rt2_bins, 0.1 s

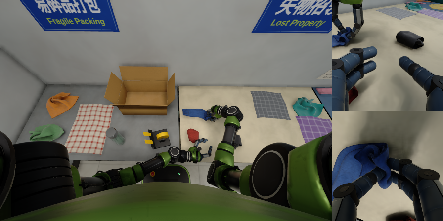R 502 -321 840, 11 9 -99, -80 -58 -14, 1, tips 0 -11 147, 12 7 147, -12 6 149. L 293 -257 890, 58 -78 -24, -80 -59 0, 32, tips 0 25 146, 12 -24 147, -12 -24 147. Base. Head 0 62. Camera 97 -1 1712, 47 0 -88, 0 -100 0

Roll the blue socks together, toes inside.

0 125 122 128 128 130 130 255 128 128 128 128 128 128 128 128 128 128 128 128 128 128 128 189 128 128 128 128 128 128 128 128 128 128 128 128 128 128
